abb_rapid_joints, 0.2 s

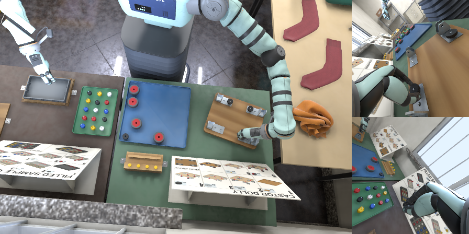R joints 47 103 -43 124 104 -35 13, 470 -298 219, 14 10 -98, 81 57 17, 0, tips 12 34 104, 18 42 105, 4 41 105. L joints 27 69 -15 62 140 -99 -63, 453 500 37, 1 -1 -100, -26 96 -1, 11, tips 14 -23 104, 12 -57 105, 5 -37 54. Torso joints 209. Base. Camera 794 206 1065, -33 -2 -94, -22 97 6
T_ROB_R: MoveAbsJ [47.4,103.5,-42.6,123.5,104.4,-35.4,13.2], vmax, fine, tool0;
T_ROB_R: g_MoveTo 0.0;
T_ROB_R: Set_thumb [12.4,33.9,104.4];
T_ROB_R: Set_index [17.8,41.8,105.4];
T_ROB_R: Set_middle [3.5,41.0,104.9];
T_ROB_L: MoveAbsJ [27.1,68.7,-15.2,62.0,139.5,-99.0,-62.6], vmax, fine, tool0;
T_ROB_L: g_MoveTo 11.2;
T_ROB_L: Set_thumb [14.5,-23.3,104.2];
T_ROB_L: Set_index [12.4,-56.9,104.9];
T_ROB_L: Set_middle [5.4,-37.4,54.1];
Set_torso [209.4];
Set_base [0.0,0.0,0.0];

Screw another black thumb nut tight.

T_ROB_R: MoveAbsJ [47.3,103.6,-42.6,123.6,104.5,-35.2,13.0], vmax, fine, tool0;
T_ROB_R: Set_thumb [12.8,37.7,103.2];
T_ROB_R: Set_index [17.5,39.2,104.8];
T_ROB_R: Set_middle [3.6,40.4,104.6];
T_ROB_L: MoveAbsJ [41.0,63.8,-22.9,48.1,145.5,-125.1,-73.7], vmax, fine, tool0;
T_ROB_L: g_MoveTo 8.2;
T_ROB_L: Set_thumb [14.4,-24.4,104.2];
T_ROB_L: Set_index [12.4,-56.0,104.9];
T_ROB_L: Set_middle [5.4,-37.0,54.8];
